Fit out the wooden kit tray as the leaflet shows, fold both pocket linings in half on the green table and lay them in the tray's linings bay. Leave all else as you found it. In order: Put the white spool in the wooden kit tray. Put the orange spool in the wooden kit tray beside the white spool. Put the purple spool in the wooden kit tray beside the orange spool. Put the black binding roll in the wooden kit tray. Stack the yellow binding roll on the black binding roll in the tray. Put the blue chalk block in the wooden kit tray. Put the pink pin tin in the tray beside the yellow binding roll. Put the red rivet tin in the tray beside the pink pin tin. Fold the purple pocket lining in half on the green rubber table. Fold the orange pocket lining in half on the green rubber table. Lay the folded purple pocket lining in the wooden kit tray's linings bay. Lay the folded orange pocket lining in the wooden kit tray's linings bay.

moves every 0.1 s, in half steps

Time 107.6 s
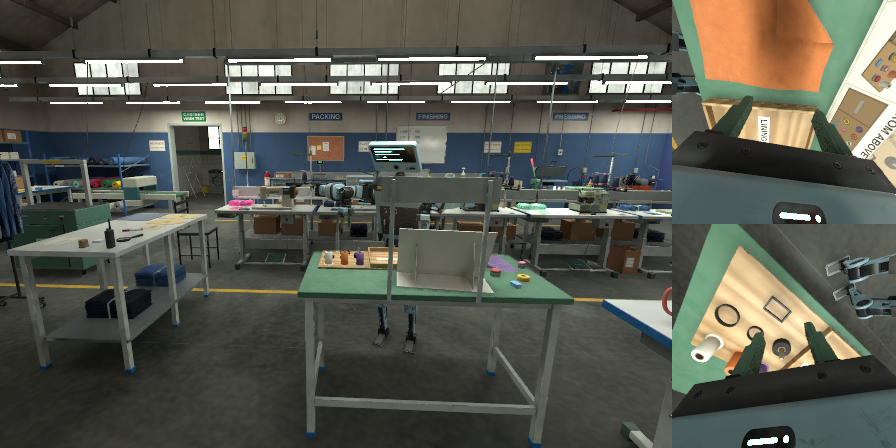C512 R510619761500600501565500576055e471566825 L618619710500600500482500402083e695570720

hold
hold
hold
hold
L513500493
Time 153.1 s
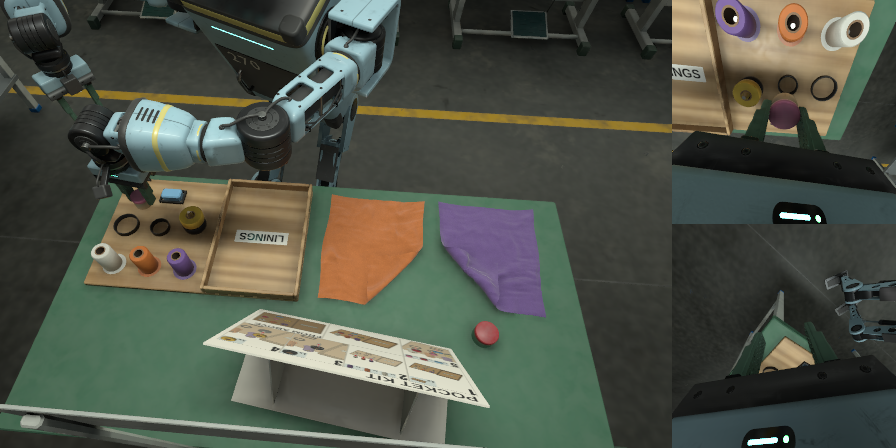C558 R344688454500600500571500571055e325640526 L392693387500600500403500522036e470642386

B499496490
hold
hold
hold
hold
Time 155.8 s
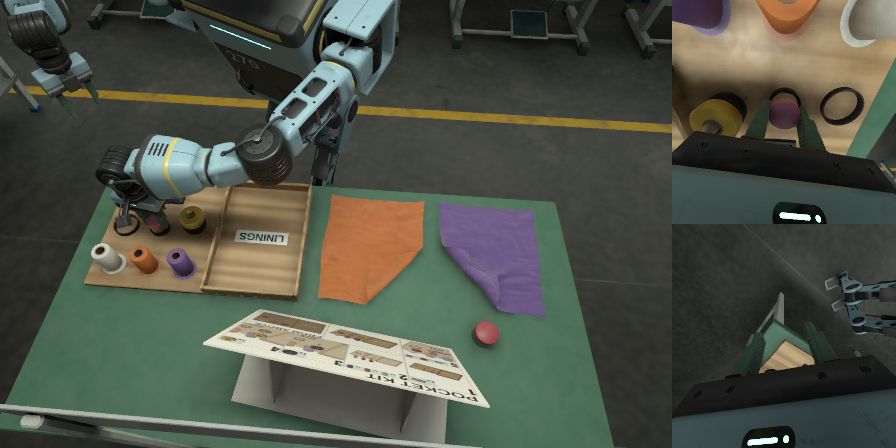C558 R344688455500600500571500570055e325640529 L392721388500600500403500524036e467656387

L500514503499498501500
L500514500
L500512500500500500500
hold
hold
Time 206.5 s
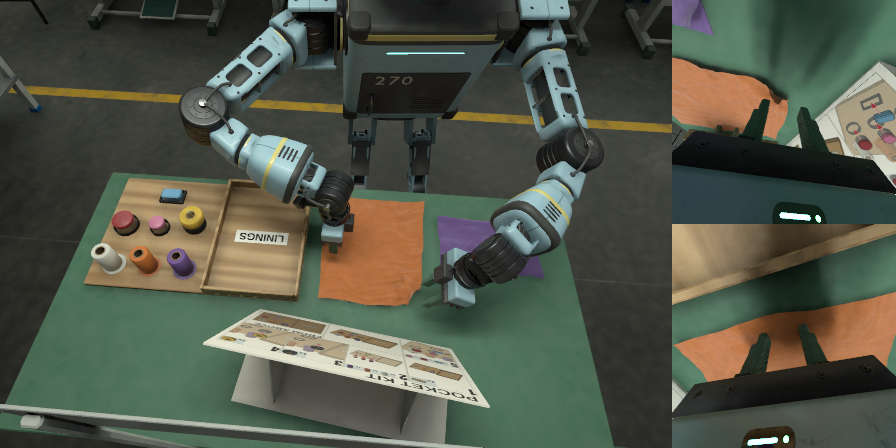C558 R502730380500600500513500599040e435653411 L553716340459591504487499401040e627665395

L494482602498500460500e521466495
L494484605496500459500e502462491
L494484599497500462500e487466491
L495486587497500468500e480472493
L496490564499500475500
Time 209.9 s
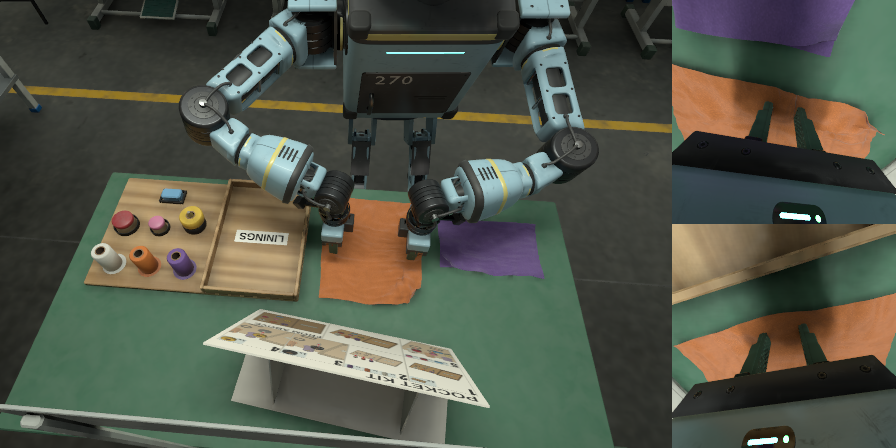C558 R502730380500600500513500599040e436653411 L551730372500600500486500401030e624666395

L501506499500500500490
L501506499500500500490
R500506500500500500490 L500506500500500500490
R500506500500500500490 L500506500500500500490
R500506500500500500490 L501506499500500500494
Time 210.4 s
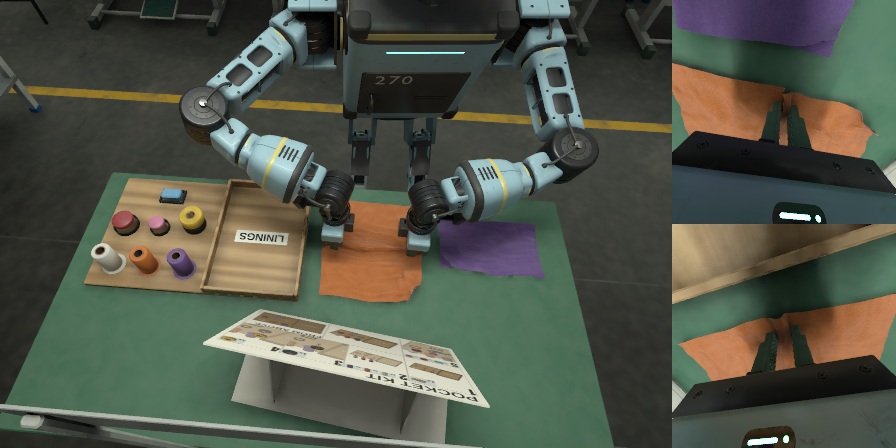C558 R502730380500600500512500599021e436653411 L551730372500600500486500401011e624666395

R500506500500500500490 L501506499500500500495
R499506499500500500490 L500506500500498500495
R499506499500500500494
R500506500500500500495
R499506501
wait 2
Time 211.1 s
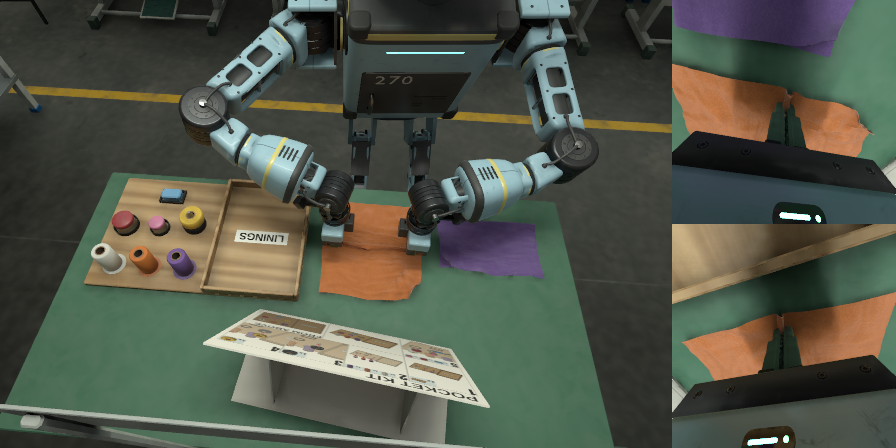C558 R502730380500600500512500599002e436653411 L551730372500600500487500401002e624666395

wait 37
R499494499 L500496497
R498480496 L500482494
R498452490 L499454489e500468492
R498430485 L499430486
R497414479 L497412479
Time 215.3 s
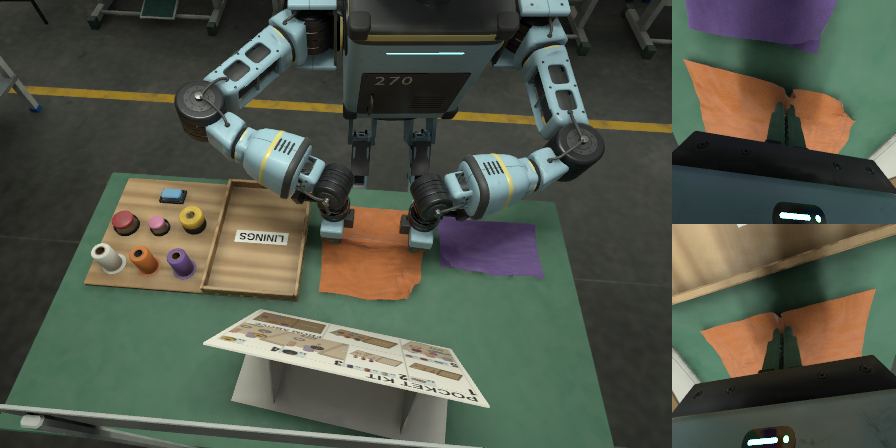C558 R501721377500600500512500599002e435649411 L551721370499600500487500401002e624660393

R497406473e500452497 L497406473
R495404466e504450496 L494406465
R495408461e507458495 L494410459
R495418458e511464494 L495418458
R495432461e512472492 L495432461
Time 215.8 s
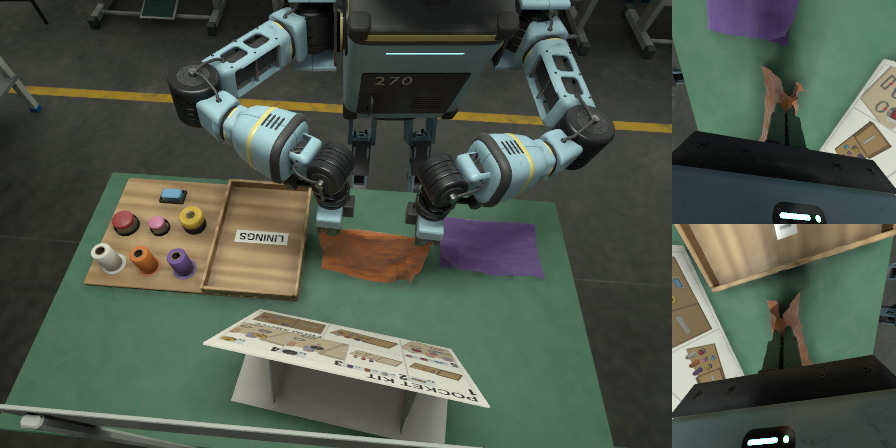C558 R500697368500600500512500599002e436637410 L549696361499600500487500401002e619647391

R496452472e511480494 L497454470
R496470483e505488497 L498472482
R500486492e505492497 L500486492
hold
hold
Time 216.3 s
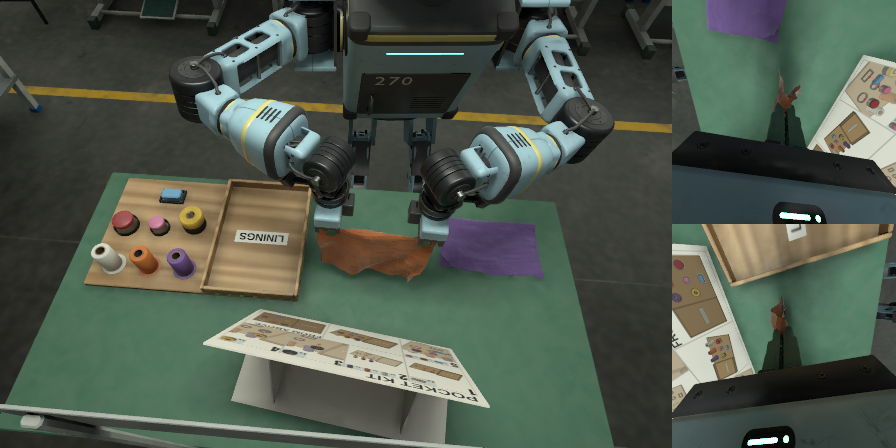C558 R499689364500600500512500599002e438634409 L549689356499600500487500401002e617643391

L500504500
R500510503 L500510503
R501522511 L502522510
R503540524 L504538522
R505552537 L505552537
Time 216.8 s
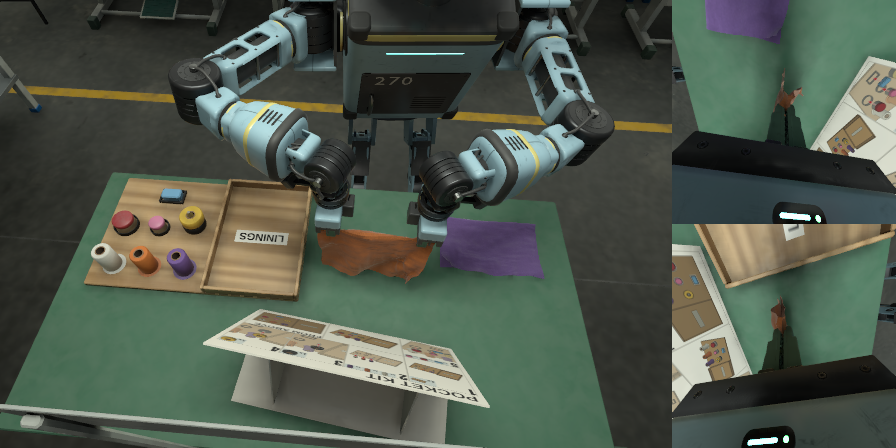C558 R499692365500600500512500599002e437636409 L549692358499600500487500401002e618646391

R505556548 L506556551
R509554556 L507554558e529526504
R509552562 L509550562
R508550563e486518512 L510548563
R508550563e488516511 L509548562
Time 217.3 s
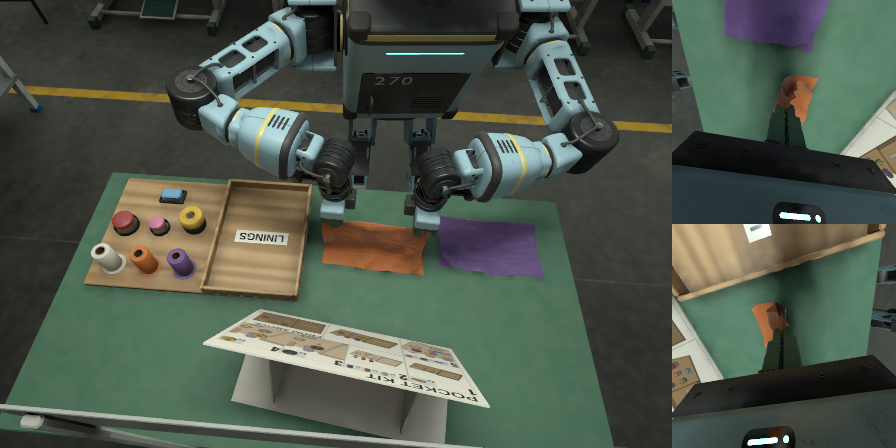C558 R502708381500600500512500599002e433642412 L551708374500600500487500401002e626654392

R507550561 L509550559
R507552555 L507552558
R507550552 L508550553
R508550551 L508550551
R507548546 L507546546
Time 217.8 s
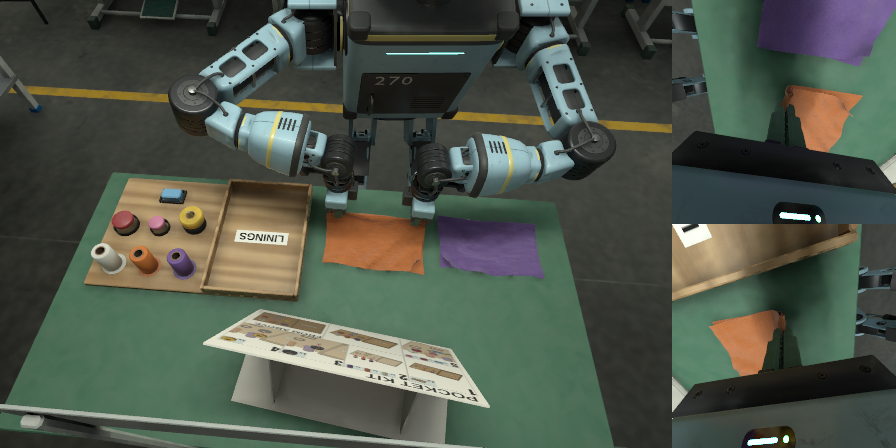C558 R504722396500600500512500599002e431649414 L554721389500600500487500401002e630663395

R505536534 L505536534
R503524521 L503522521
R501512511 L502510510
hold
hold
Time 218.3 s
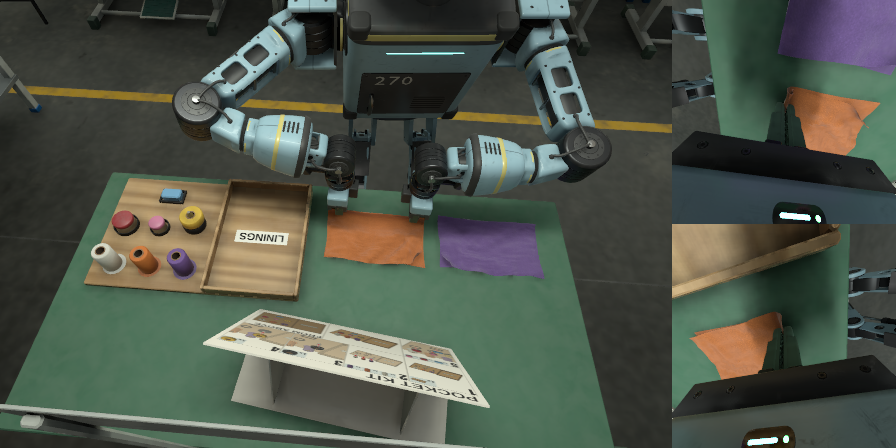C558 R505727402500600500512500599002e432653414 L554727394500600500487500401002e631666396

hold
R500500500501500501528 L500500500500500500528
hold
hold
hold
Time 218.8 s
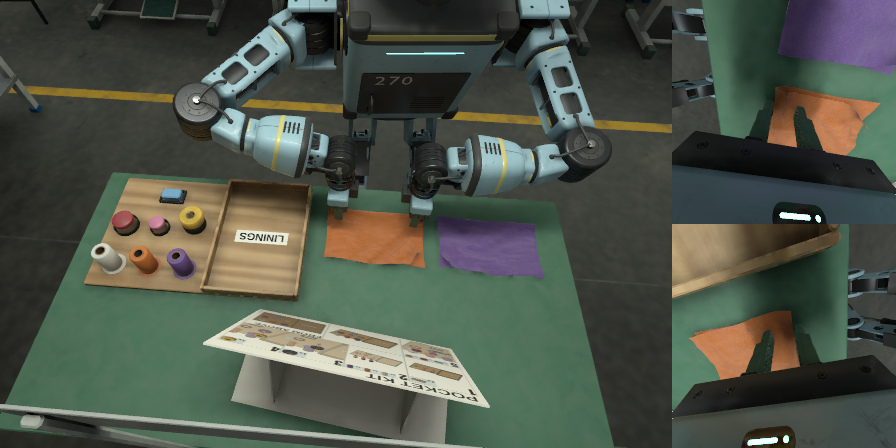C558 R505727402500600500512500599030e432653414 L554727394500600500487500401030e631666396

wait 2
R500492500 L500494500
R500480500 L500482500
R507460498 L506462500
R518440498e509464487 L515442498
R540432498500500500506 L535434497500500500506
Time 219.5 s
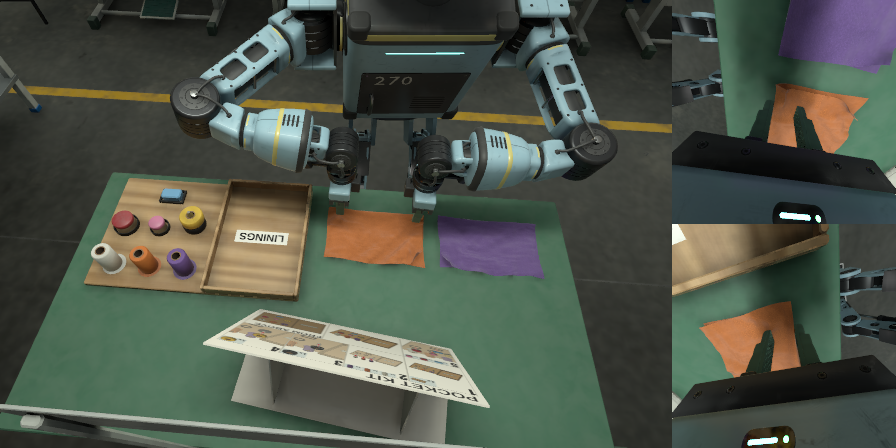C558 R506719402500600500512500599030e433649413 L556719394500600500487500401030e632662395

R566440495 L562440497
R589458494 L583458494e580466518
R603478493 L599476492
R609492493e605496443 L604490492
R611498493e608498452 L607496491
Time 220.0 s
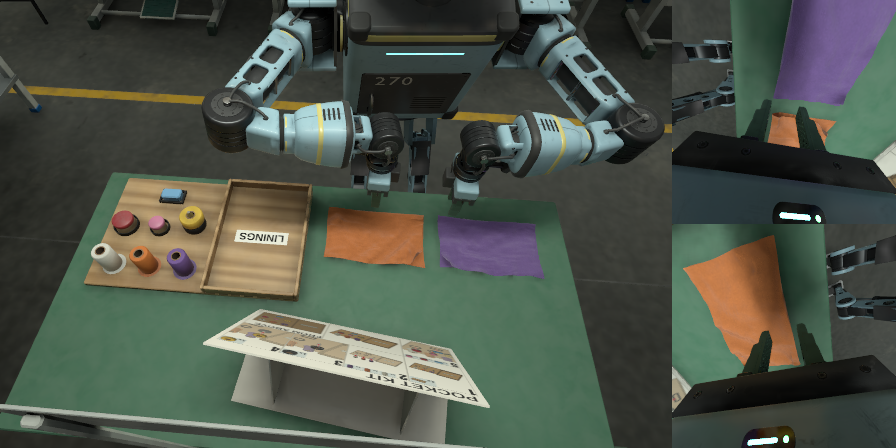C558 R530709400499600500512500599036e454645398 L578709393499600500487500401036e654655402

R610500491e610502462 L607500494
R609502493e607506470 L607502494501500499500
R609498493e607504480 L606500493
R607500491e606506487 L607500491
R604500492e602504495 L602500492
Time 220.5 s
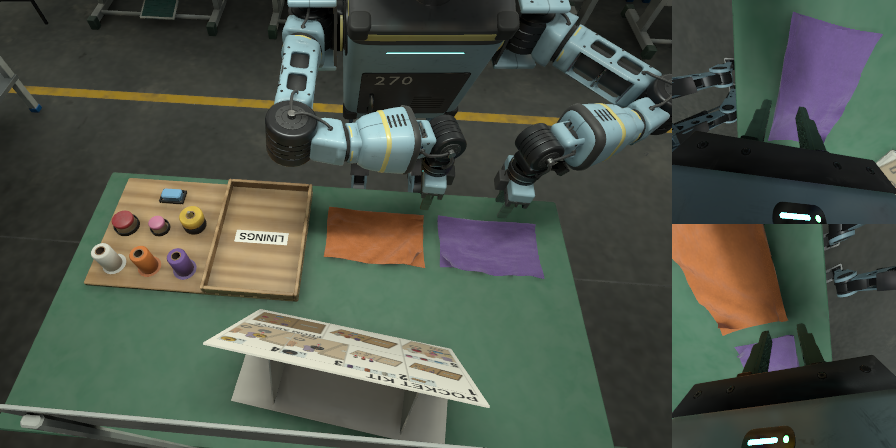C558 R559709397499600501512500599036e484645391 L607709391500600500487500401036e678652420

R596500492e595506502 L595502494
R576498493e575502506 L575498495
R549500496 L548500497
R525502499 L524502497
R510500498
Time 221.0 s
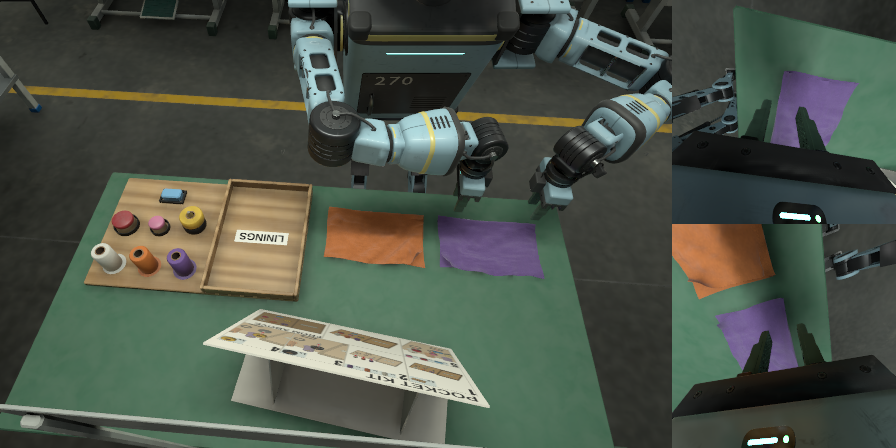C558 R577709395499600501512500599036e502646392 L624709390499600500487500401036e687650433

L501500499
hold
hold
L500500500
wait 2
R500510500 L501510501499498499500
R499524499 L501524501
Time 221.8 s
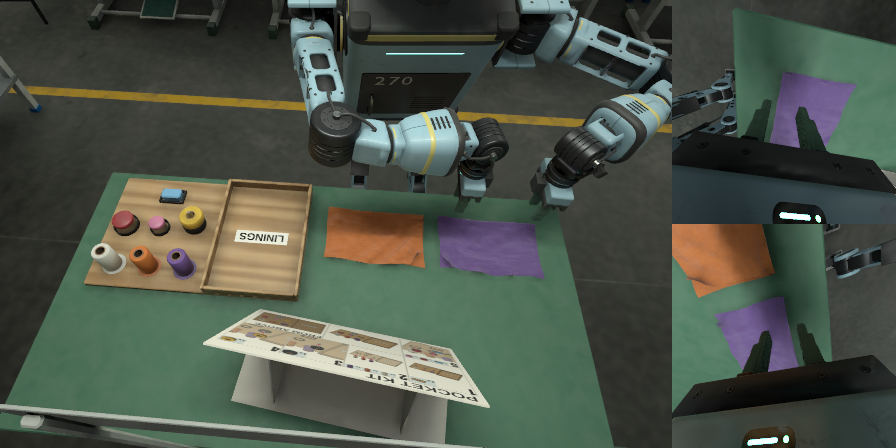C558 R577710395500600500512500599036e502647392 L624709389500600500487500401036e687650433

R499542499500498500500 L503542503500498500500
R497554497500496500500 L504556501500496500500
R497554500 L504554501
R499544499 L501544501500498500500
R499536499 L501536501
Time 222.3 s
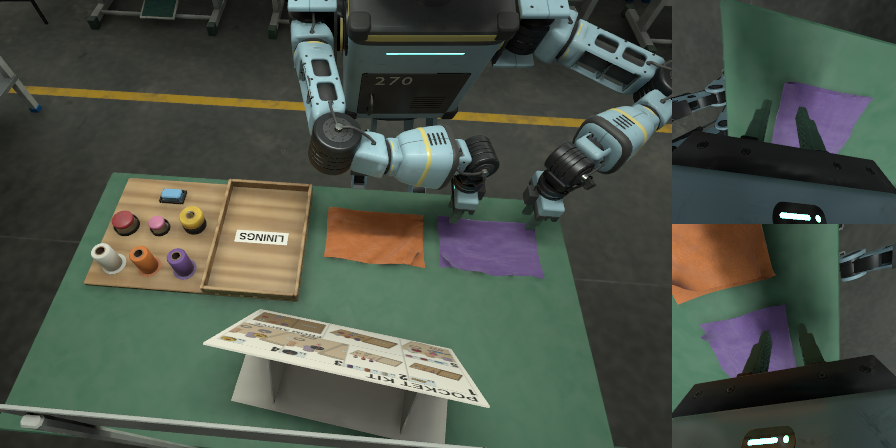C558 R577723395500600501511499599036e502654392 L625722390500600500490500401036e687655433

R499532499 L501534501
R500528500 L500528500
R500522500 L500522500
R500512500 L500512500
hold
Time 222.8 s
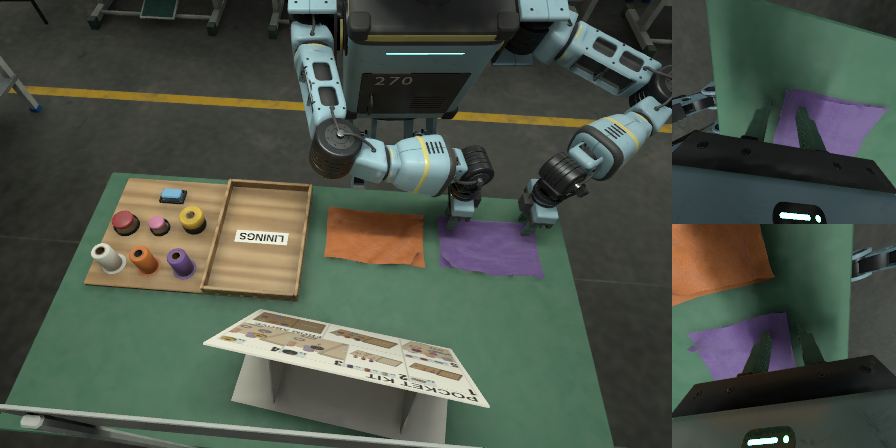C558 R577729395500600501511499599036e502658393 L626729390500600500490500400036e686658433

hold
R500500500500500500464 L500500500500500500464
Re501492499
hold
hold
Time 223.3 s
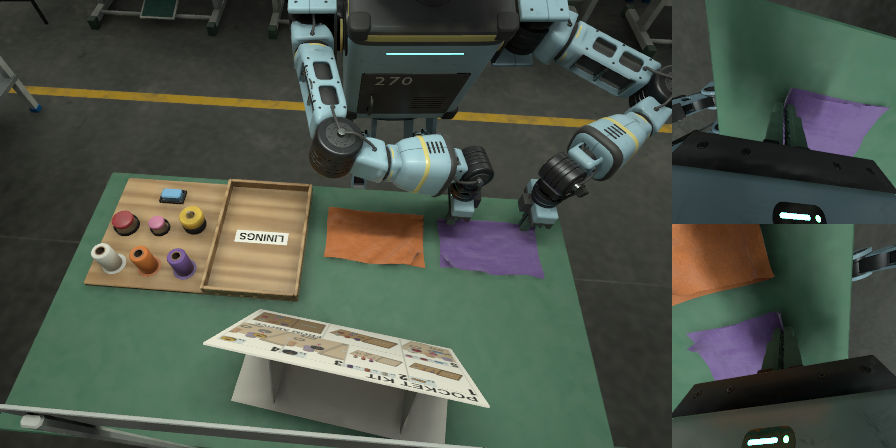C558 R577729395500600501511499599002e502657393 L626729390500600500490500400002e686658433

hold
hold
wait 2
R498488490500494500500 L497488497500496500500
R493474478500488500500 L494474495500490500500
R488452460499482499500 L490452491500482500500e498480490
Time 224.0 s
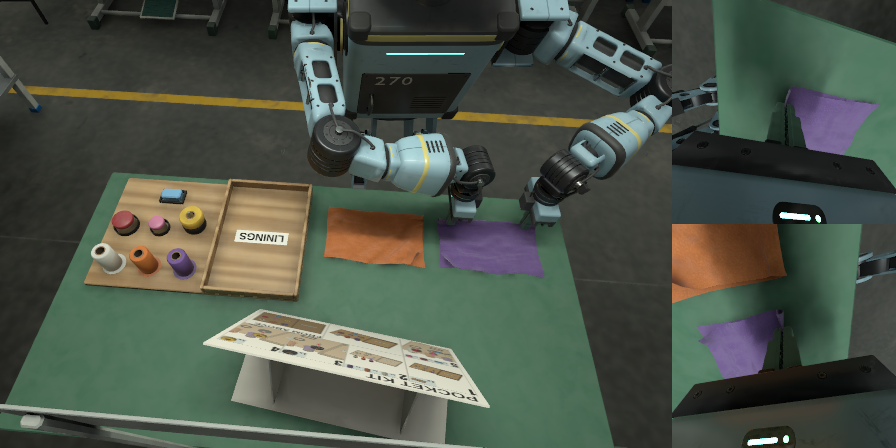C558 R576725392500600501505499600001e501655392 L625725389500600500495500400002e686657433

R486434447500474500500 L485436489500474500500e496474486
R484424437500470500500 L481426488500470500500e492474482
R484424434500468500500 L477424490500468500500
R481424434500468500500 L470424489500466500500
R475428435500466500500 L463428491500466500500
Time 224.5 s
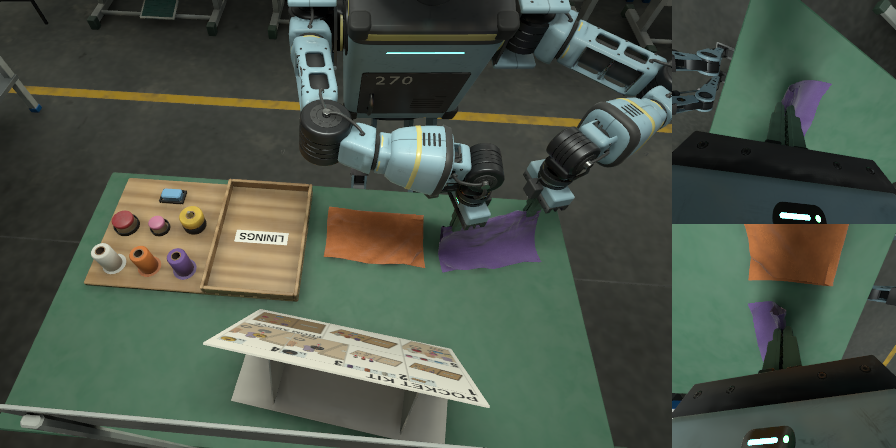C558 R571705375500600501476499597001e497645391 L618705386501600500524500403002e684650428

R470434441499468501500 L456436492500468500500
R470446449499470501500 L453446495501470501500
R478460459499474499500 L460460499501474501500
R484474467499476499500 L468474503500476500500
R487478467500470500500e500484500 L462478509500470500500e476484473
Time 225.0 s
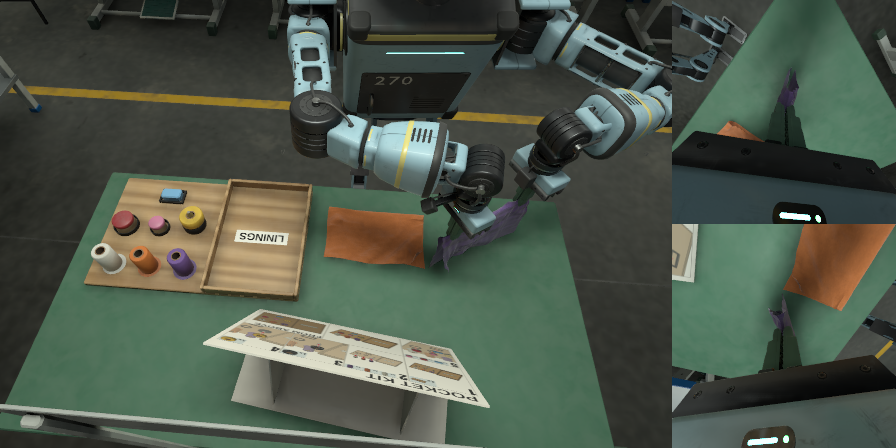C558 R565694363500600500455500589001e494639391 L608694386501600500546500411002e677647419

R485474460499462501500 L451474513500464500500
R482472457499458501500 L440472513500460500500
R482472457499458499500 L434474513501456501500
R479476460499456499500 L428476514501454501500
R480480463499456501500 L423478511501456501500
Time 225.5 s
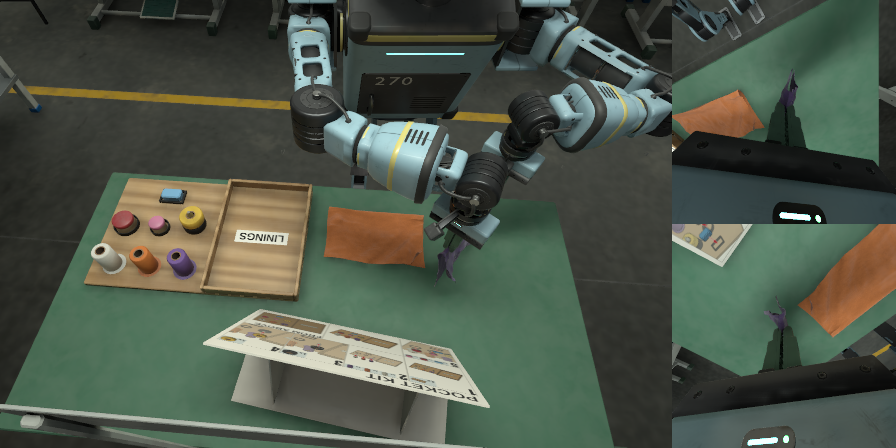C558 R560687351500600500422500563001e494636391 L590686390500600500578500438002e665643408

R480480466499456501500 L418480510500456500500
R479482470499454501500 L414482509500456500500e424478456
R479482473497454500500 L411484506500454500500e420476460
R479484476499456499500 L411484503501456501500e420480466
R482484478500460500500 L416484500501458501500
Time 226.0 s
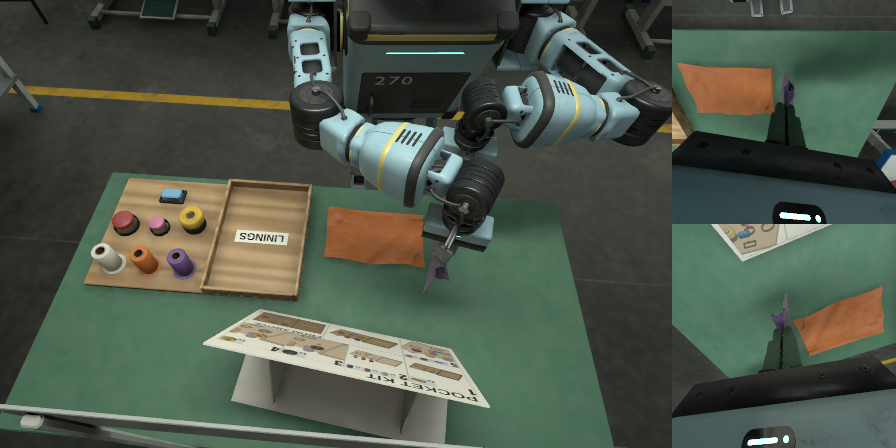C558 R554682344500600500403500526001e494634391 L567681391501600501597500474002e644637396

R483486482499464501500 L425486500500462500500
R489488488499472501500 L446490500499474501500
R493494493499484499500 L466496502500484503500
R498498496499492499500 L485498502501492501500
hold
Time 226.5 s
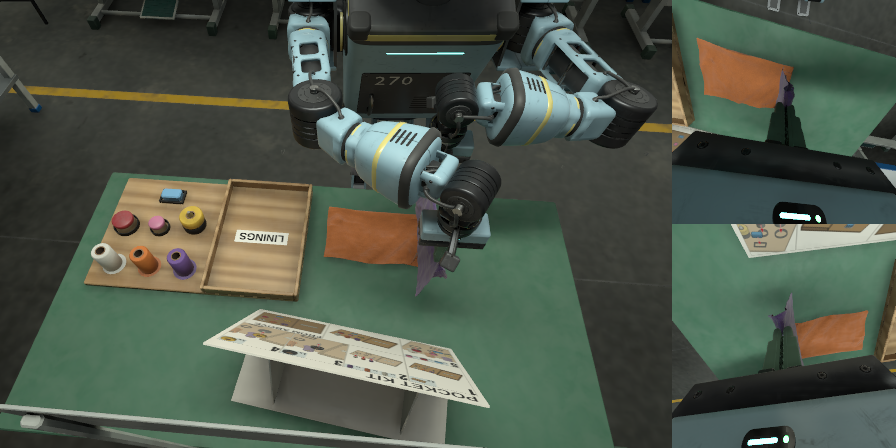C558 R552680342500600500400500508001e494633391 L556679390500600500600500492002e632635393

hold
hold
hold
hold
hold
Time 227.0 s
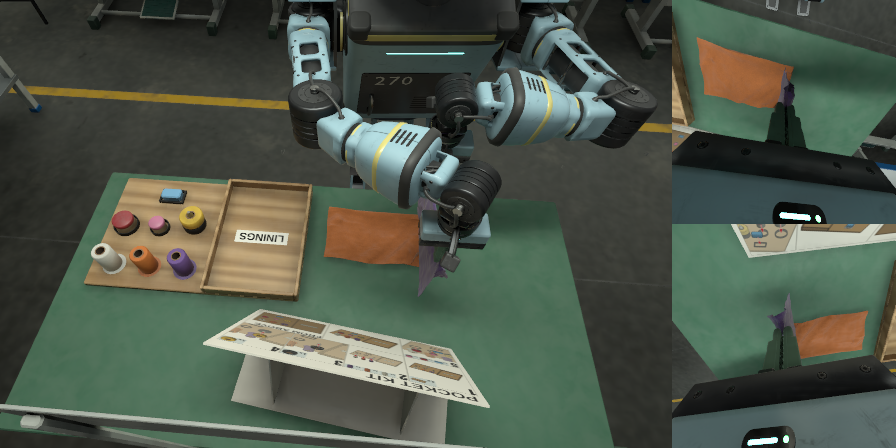C558 R552680342500600500400500508001e494633391 L556679390500600500600500492002e631635393

B499497500
B499493500
B498489500
B497485499
B496482499
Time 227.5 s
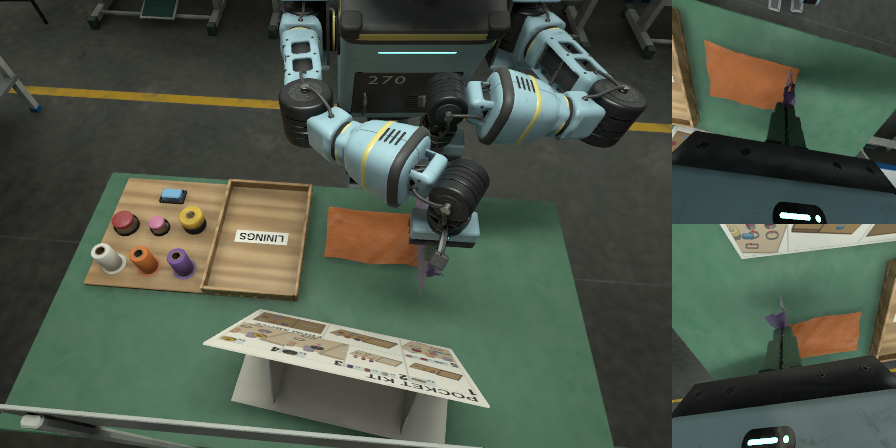C558 R546680343500600500400500508001e490633392 L550679391500600500600500492002e627635394

B496478500
B495475500
B495472499
B494469499
B494466499
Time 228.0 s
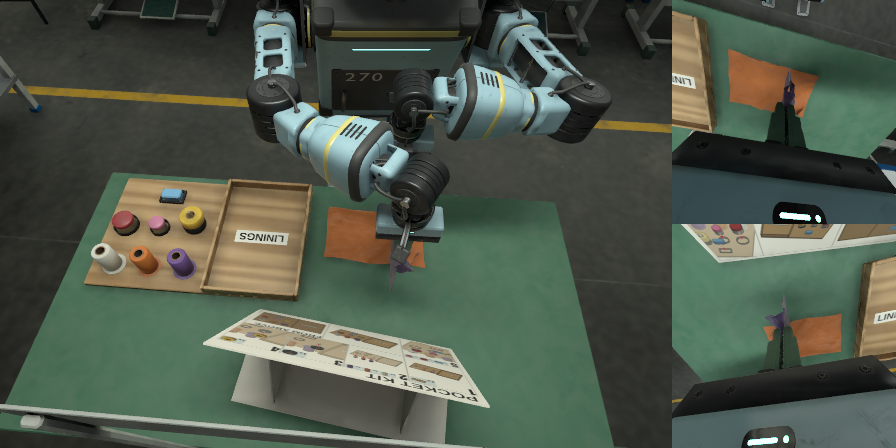C558 R531680346500600500400500509001e475633395 L535679394500600500600500492002e613635396

B493465499
B493464499
B493463499
B493462499
R500500497 B493461499
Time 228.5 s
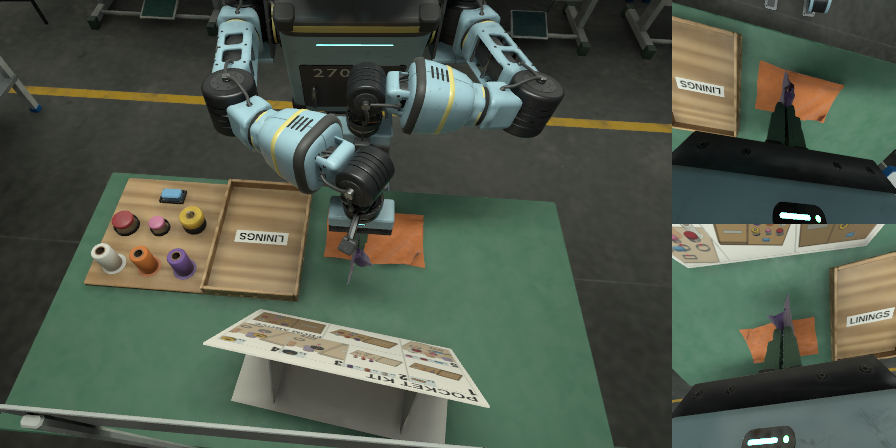C558 R513680350500600500400500509001e455633399 L517679398500600500600500491002e592635400

B493462499
B493463499
B493464499
B493465500
B493468500
